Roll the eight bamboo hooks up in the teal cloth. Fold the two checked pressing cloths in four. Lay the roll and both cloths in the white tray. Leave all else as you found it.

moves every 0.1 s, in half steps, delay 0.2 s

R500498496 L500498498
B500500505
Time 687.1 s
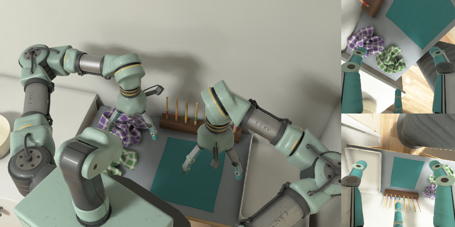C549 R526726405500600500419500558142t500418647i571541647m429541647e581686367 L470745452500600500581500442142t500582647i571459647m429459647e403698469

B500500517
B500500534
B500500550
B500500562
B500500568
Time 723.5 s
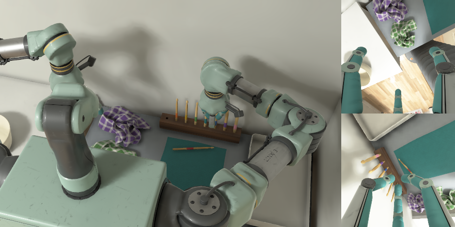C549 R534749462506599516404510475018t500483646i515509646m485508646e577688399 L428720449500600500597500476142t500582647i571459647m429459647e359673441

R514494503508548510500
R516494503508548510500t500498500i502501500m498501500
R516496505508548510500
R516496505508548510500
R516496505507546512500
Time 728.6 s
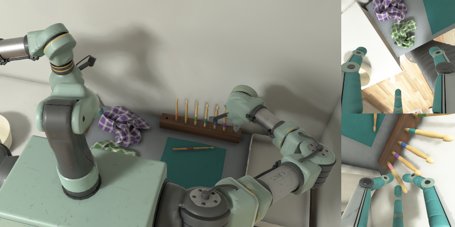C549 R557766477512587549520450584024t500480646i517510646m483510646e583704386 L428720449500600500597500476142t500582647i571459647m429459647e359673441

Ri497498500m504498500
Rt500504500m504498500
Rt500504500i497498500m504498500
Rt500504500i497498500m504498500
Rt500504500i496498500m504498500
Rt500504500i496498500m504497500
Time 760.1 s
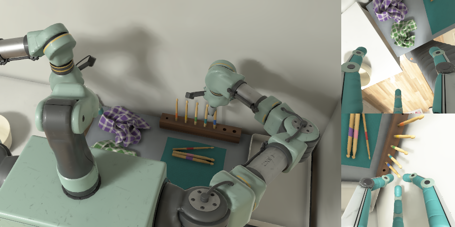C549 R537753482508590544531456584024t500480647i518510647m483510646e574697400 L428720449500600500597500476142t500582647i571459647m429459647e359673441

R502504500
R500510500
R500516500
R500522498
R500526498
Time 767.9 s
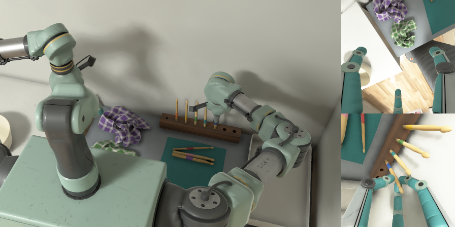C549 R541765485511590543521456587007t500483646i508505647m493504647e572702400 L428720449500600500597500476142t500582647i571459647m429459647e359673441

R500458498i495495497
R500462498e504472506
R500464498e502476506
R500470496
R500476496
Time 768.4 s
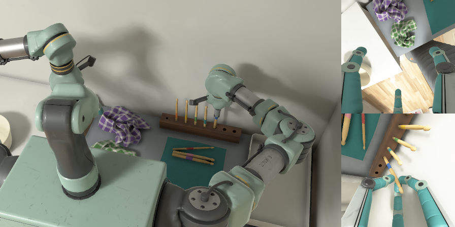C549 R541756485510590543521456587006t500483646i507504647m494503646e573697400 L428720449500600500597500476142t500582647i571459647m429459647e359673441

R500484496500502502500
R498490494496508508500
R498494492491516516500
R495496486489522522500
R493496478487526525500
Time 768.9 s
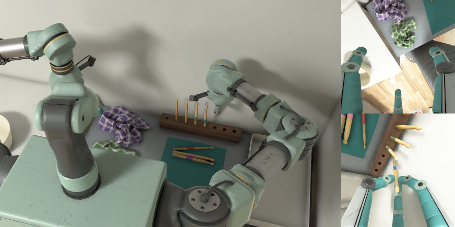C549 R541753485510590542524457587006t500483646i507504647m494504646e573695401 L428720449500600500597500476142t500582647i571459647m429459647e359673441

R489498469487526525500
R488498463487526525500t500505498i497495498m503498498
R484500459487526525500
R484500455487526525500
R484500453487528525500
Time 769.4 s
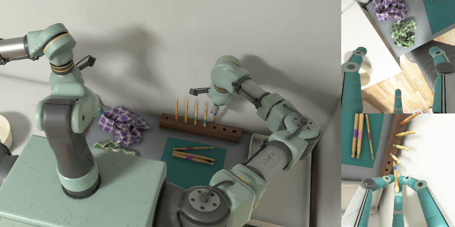C549 R539753480500595532546471584006t500483646i508504647m495504646e575695399 L428720449500600500597500476142t500582647i571459647m429459647e359673441

R484500453487528525500
R484502455487526525500
R486502455487526525500
R488504459487526525500
R490504461487526525500i496496497m501498499
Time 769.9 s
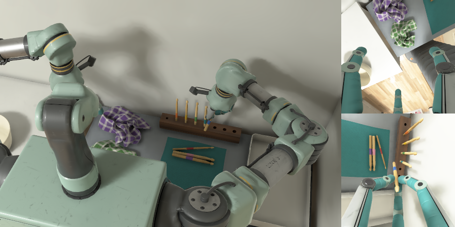C549 R535754470487596524566491574006t500483646i508504647m495503646e579695395 L428720449500600500597500476142t500582647i571459647m429459647e359673441

R491504468487526527500
R493504470485526527500
R495506472483528527500
R495510472483528527500
R495512474483528529500
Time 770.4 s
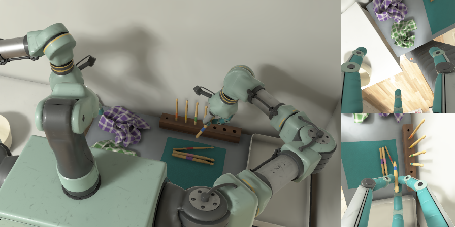C549 R533756464474595519578509562006t500483646i507504646m494503646e582696390 L428720449500600500597500476142t500582647i571459647m429459647e359673441

R497516474485526529500t500506497m503498498
R497518476485526529500i496495497
R497520476485526527500m503497498
R497522476483528527500t500506497
R495524476483528529500
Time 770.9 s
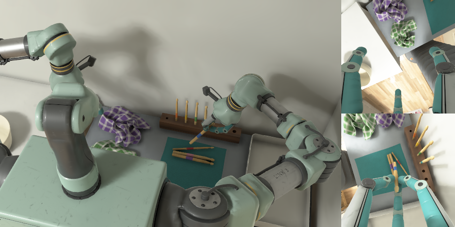C549 R532759458457589514584534542005t500483646i507504646m494503646e585700385 L428720449500600500597500476142t500582647i571459647m429459647e359673441

R497526476483528529500
R497528476485528529500
R497530478485526527500
R497532478485526527500
R497534480483526527500
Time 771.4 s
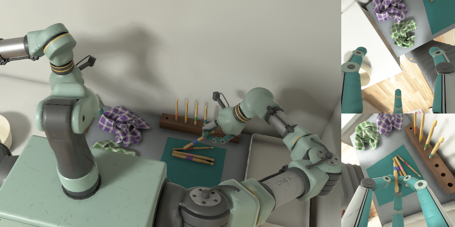C549 R530765454442580513581555520005t500483646i507504646m494503646e586705379 L428720449500600500597500476142t500582647i571459647m429459647e359673441

R497536480483528529500
R497538480483528529500
R499538482485528529500
R499538484485528527500
R499536484485526525500
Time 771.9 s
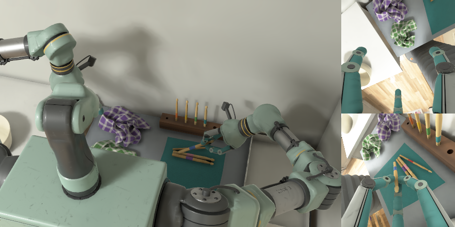C549 R530772450431570516571570499005t500483646i507504646m494503646e586712374 L428720449500600500597500476142t500582647i571459647m429459647e359673441

R499526488489518520500
hold
hold
hold
Rt500507497m502497499
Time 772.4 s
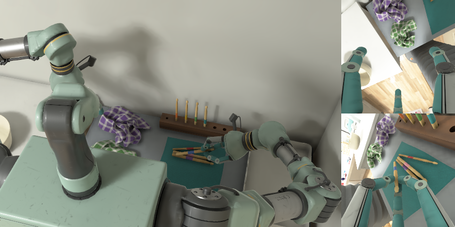C549 R530778448424561521559579484005t500483646i507504646m494503646e585717370 L428720449500600500597500476142t500582647i571459647m429459647e359673441

hold
hold
R498496498
R496496498
hold
hold
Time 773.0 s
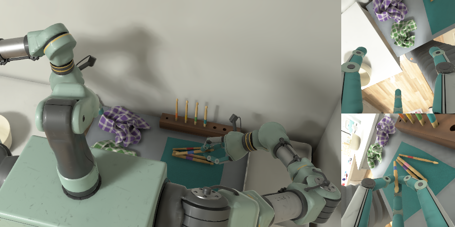C549 R529778448424561521559579484005t500483646i507504646m494503646e585717370 L428720449500600500597500476142t500582647i571459647m429459647e359673441

hold
R490498498
R482500497
R478504497
R480506497
R486510497
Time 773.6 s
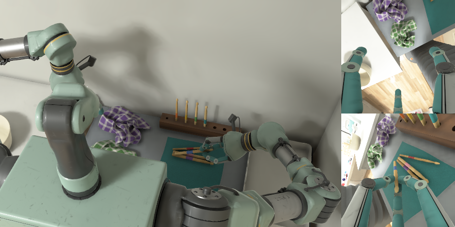C549 R527778448424561521559579484005t500483646i507504646m494503646e585718370 L428720449500600500597500476142t500582647i571459647m429459647e359673441

R490512496
R494514496
R496516496
R500518498
R506522496
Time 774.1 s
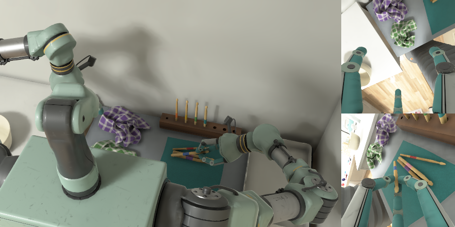C549 R525780448424561521559579484005t500483646i507504646m494503646e584720371 L428720449500600500597500476142t500582647i571459647m429459647e359673441

R510522496
R510522496
R508520498
R508518498
R508518498
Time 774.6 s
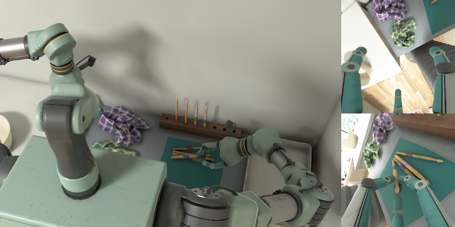C549 R527786448424561521559579484005t500484646i507504646m494503646e582722371 L428720449500600500597500476142t500582647i571459647m429459647e359673441

R506518496
R506520496t500505498m503497498
R504518498t500504499i496496498m502498498
R502514498t500501499i499499499m501499499
R500506498t500499500i500500499m499500500
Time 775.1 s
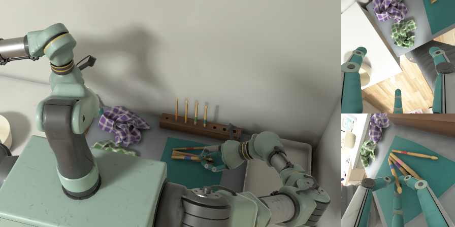C549 R529790448424561521559579484006t500484645i508504647m493503646e580724371 L428720449500600500597500476142t500582647i571459647m429459647e359673441

Rt500497500i501500499m498501500
Rt500496500i502501499m497502500
Rt500496500i503502500m496502500
Rt500495501i508505500m491505500
Rt500498501i507504500m492505500
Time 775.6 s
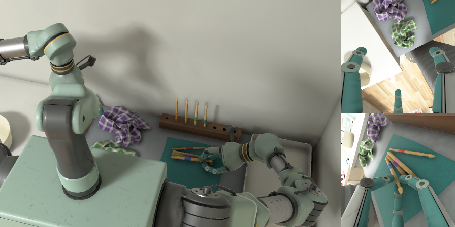C549 R529791448424561521559579484012t500481645i510506646m491505646e580725372 L428720449500600500597500476142t500582647i571459647m429459647e359673441

Rt500501501
hold
Rt500502500
hold
hold
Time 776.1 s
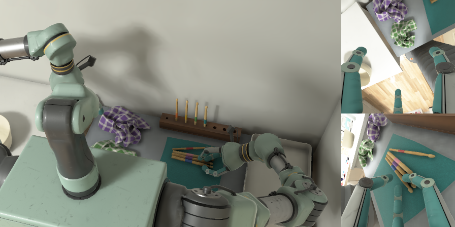C549 R529791448424561521559579484025t500479647i517510646m483510646e580725372 L428720449500600500597500476142t500582647i571459647m429459647e359673441

R502482498
R504464496
R506450496
R508448496
R506446496
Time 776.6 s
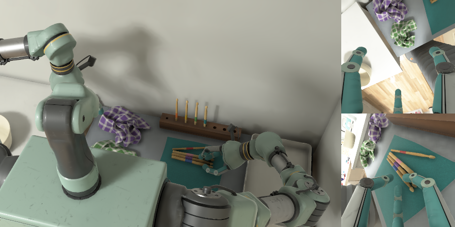C549 R530786448424561521559579484025t500480646i518510646m482510646e582723371 L428720449500600500597500476142t500582647i571459647m429459647e359673441

R506450496
R504462496
hold
hold
hold
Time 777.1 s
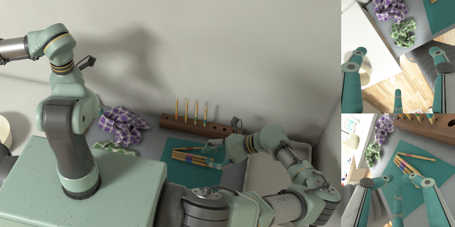C549 R531779447424561521559579484025t500480646i518510646m482510646e585718369 L428720449500600500597500476142t500582647i571459647m429459647e359673441

hold
R498484506504492490500
R497468512511482480500
R497456520515474475500
R497454522517472473500
R497454522517472473500
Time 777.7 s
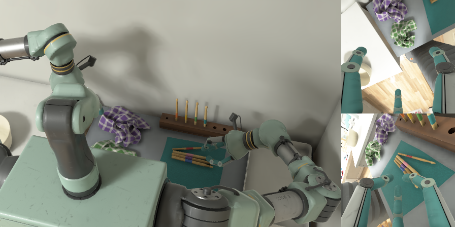C549 R531774450428567517568573495025t500480646i518510646m482510646e586715372 L428720449500600500597500476142t500582647i571459647m429459647e359673441

R495456522517472471500
R497456522517472471500
R497458522515472471500
R497460522515472471500
R495460522517472473500
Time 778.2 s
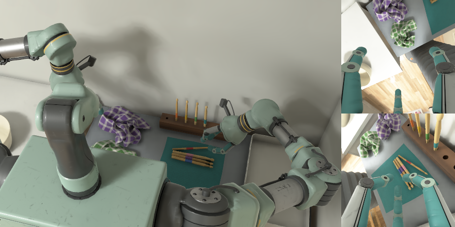C549 R531767454439578513579559515025t500480646i518510646m482510646e586708379 L428720449500600500597500476142t500582647i571459647m429459647e359673441

R495464520517472473500
R495466520517472473500i499500500
R495468522517472471500m501500500
R495470522517472471500
R497474522517474471500
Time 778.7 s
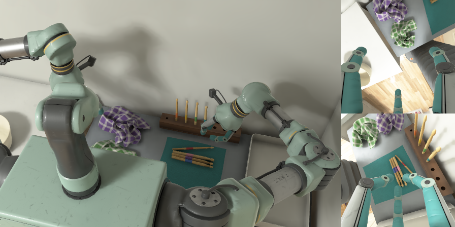C549 R530760459455588512584538540024t500480646i517510646m483510646e584702386 L428720449500600500597500476142t500582647i571459647m429459647e359673441

R497478522515472473500
R497480522515472473500
R497482522515472473500
R495484522517474473500
R495486524517474473500
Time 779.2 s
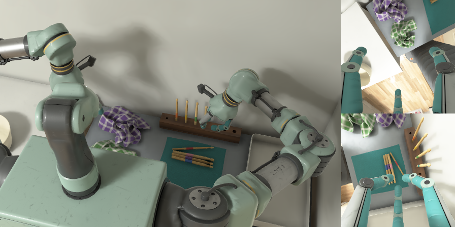C549 R530757464470594515579516559024t500480646i517510646m483510646e581698392 L428720449500600500597500476142t500582647i571459647m429459647e359673441

R495488526517474473500
R497490526515474473500
R497490528515474475500
R497490530515474475500
R497490530515474475500
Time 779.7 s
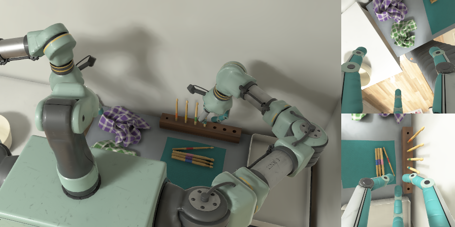C549 R530755470483596521569496572024t500480646i517510646m483510646e577696397 L428720449500600500597500476142t500582647i571459647m429459647e359673441

R495490530515474473500
R497490528515476473500
R497492528517476473500
R497492524517474475500
R497494522517474475500
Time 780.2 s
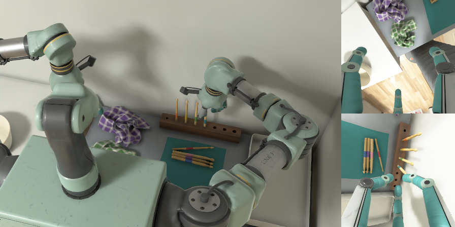C549 R530754477498595531551474582024t500480646i517510646m483510646e573695401 L428720449500600500597500476142t500582647i571459647m429459647e359673441

R497494520515474475500
R497496516515474475500
R497496512515474475500
R498498506515476475500
R500500502511484482500
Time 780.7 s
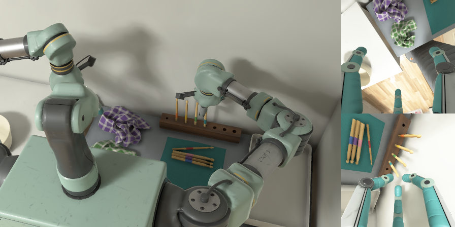C549 R529753481507591541531459586024t500480646i517510646m483510646e571695403 L428720449500600500597500476142t500582647i571459647m429459647e359673441

R500504500
R502510498
R500518498
R500522498
R500526498
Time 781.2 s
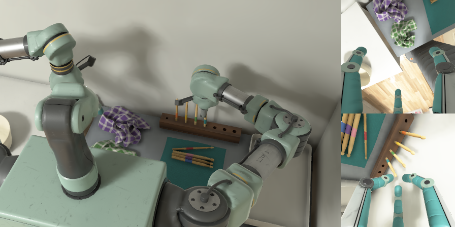C549 R529755482511588545521453586024t500480646i517510646m483510646e570697403 L428720449500600500597500476142t500582647i571459647m429459647e359673441

R500524498
R500524496
R500524498
R502524500
R502522502
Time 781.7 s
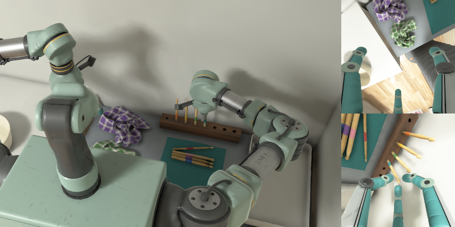C549 R529761482511588545521453586024t500480646i517510646m483510646e569701402 L428720449500600500597500476142t500582647i571459647m429459647e359673441

R502520502
R502518502
R502512500
R502506500
R500500498
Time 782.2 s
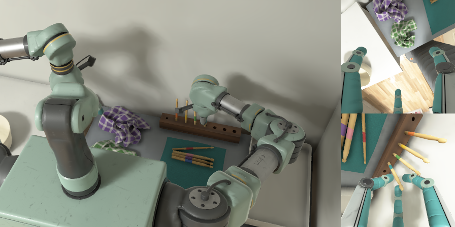C549 R530765483511588545521453586024t500480646i516510646m483510646e568703402 L428720449500600500597500476142t500582647i571459647m429459647e359673441

hold
Rt500504500i497498500m503498500
Rt500505500i496498500m504498500
Rt500505500i496497500m504498500
Rt500505500i496497500m504497500
Rt500505500i496497500m504497500
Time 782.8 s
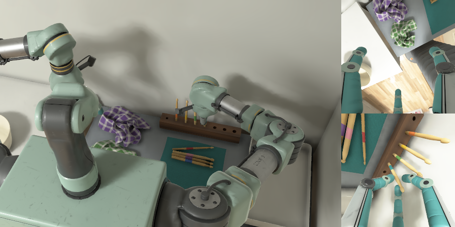C549 R530765483511588545521453586016t500484647i513508646m486508646e568704402 L428720449500600500597500476142t500582647i571459647m429459647e359673441

Rt500505500i496498500m504497500
Rt500505500i496498500m504497500
Rt500502499i497498498m503498498
Rt500504497i492496495m508496495
Rt500505496i491495494m509495494
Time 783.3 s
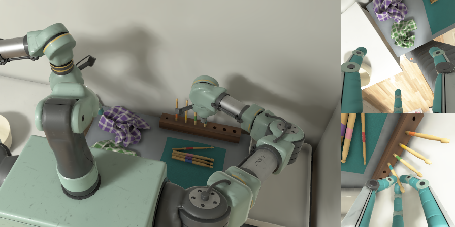C549 R530765483511588545521453586007t500489647i510506647m490506647e568704402 L428720449500600500597500476142t500582647i571459647m429459647e359673441

Rm509496495
hold
Rm508497496
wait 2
R500484498
R500470498
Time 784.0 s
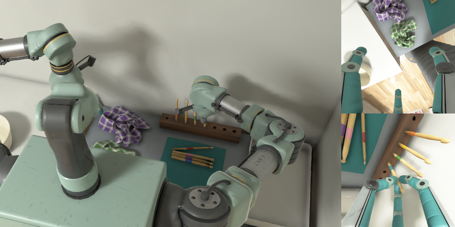C549 R530765483511588545521453586006t500490646i510505646m490505646e568704402 L428720449500600500597500476142t500582647i571459647m429459647e359673441

R500458498
R500456496
R500458496
R500460496
R500464498
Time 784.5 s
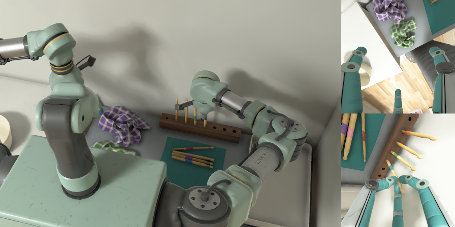C549 R530759483511588546521453586006t500490646i510505646m490505646e569700403 L428720449500600500597500476142t500582647i571459647m429459647e359673441

R500470498
R500476498e500484506
R500482498e500484506
R500490494496508508500
R498494492491516516500t500504498i492497496m509497495
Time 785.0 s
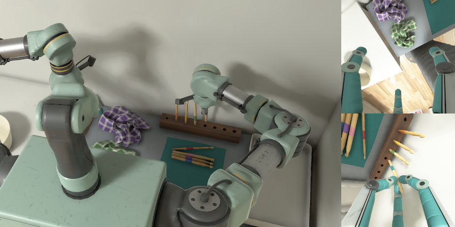C549 R530753483511588546521453586006t500490646i510505646m490505646e570696403 L428720449500600500597500476142t500582647i571459647m429459647e359673441

R499494488487522523500
R497496482487524525500
R497498474485526527500
R495498470485526525500
R496498466485526525500
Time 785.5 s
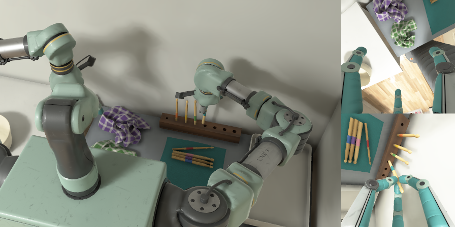C549 R529753480503593536541466584006t500490646i510505646m490505646e571695403 L428720449500600500597500476142t500582647i571459647m429459647e359673441

R494498464487526525500
R492498462487526527500
R492500460485526527500
R494500462485526527500
R494500464485526525500
